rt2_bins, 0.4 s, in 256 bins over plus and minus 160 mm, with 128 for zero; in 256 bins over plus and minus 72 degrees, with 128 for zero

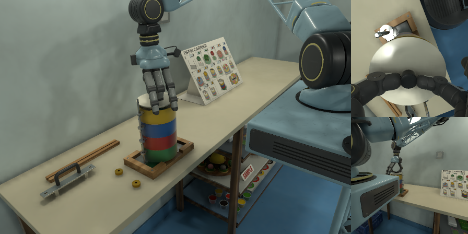R 542 157 238, -5 2 -100, -88 47 5, 22, tips 0 -25 158, 30 97 176, 0 20 159, -30 95 176. Base. Camera -72 759 592, 59 -67 -45, -76 -64 -4

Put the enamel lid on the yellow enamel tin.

0 128 128 120 128 128 128 243 128 128 128 128 128 128 128 128 128 128 128 128 128 128 128
